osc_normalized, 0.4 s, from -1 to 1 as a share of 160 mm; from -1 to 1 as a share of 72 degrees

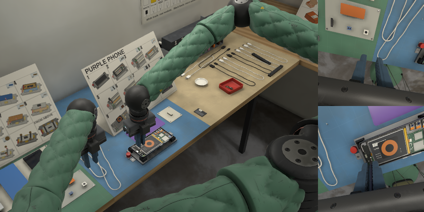R 647 237 80, 0 0 -100, -6 -100 0, 9. L 630 450 140, 0 0 -100, 7 -100 0, 20. Base. Camera -92 758 994, 59 -49 -64, -64 -77 0

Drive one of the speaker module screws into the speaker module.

[0.008, -0.008, -0.003, -0.002, 0.003, 0.646, 0.99, 0.000, 0.000, 0.000, 0.000, 0.000, 0.000, 0.64, 0.000, 0.000, 0.000]
